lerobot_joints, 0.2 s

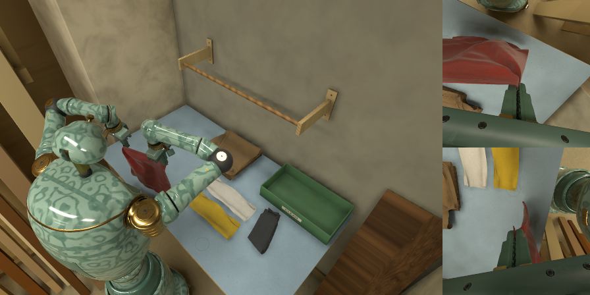R joints 104 26 -74 125 147 -129 56, 344 -74 297, 11 0 -99, -99 1 -11, 2. L joints 114 45 -84 132 142 -117 -61, 355 159 296, 16 1 -99, 13 99 3, 3. Torso joints 349. Base. Camera -227 -674 1158, 62 34 -70, 46 -89 -2
{"right_j1.pos": 104.4, "right_j2.pos": 26.5, "right_j3.pos": -74.0, "right_j4.pos": 124.7, "right_j5.pos": 147.1, "right_j6.pos": -128.6, "right_j7.pos": 56.1, "right_grip.pos": 2, "left_j1.pos": 114.0, "left_j2.pos": 45.2, "left_j3.pos": -83.7, "left_j4.pos": 132.1, "left_j5.pos": 142.1, "left_j6.pos": -117.3, "left_j7.pos": -60.7, "left_grip.pos": 3, "t1.pos": 349.0, "forward.pos": 0.0, "left.pos": 0.0, "turn_left.pos": 0.0}

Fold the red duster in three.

{"right_j1.pos": 101.7, "right_j2.pos": 26.6, "right_j3.pos": -74.3, "right_j4.pos": 124.0, "right_j5.pos": 143.8, "right_j6.pos": -129.6, "right_j7.pos": 55.1, "right_grip.pos": 2, "left_j1.pos": 111.0, "left_j2.pos": 45.3, "left_j3.pos": -83.9, "left_j4.pos": 131.7, "left_j5.pos": 137.6, "left_j6.pos": -117.0, "left_j7.pos": -61.7, "left_grip.pos": 2, "t1.pos": 349.8, "forward.pos": -0.1, "left.pos": 0.0, "turn_left.pos": 0.0}
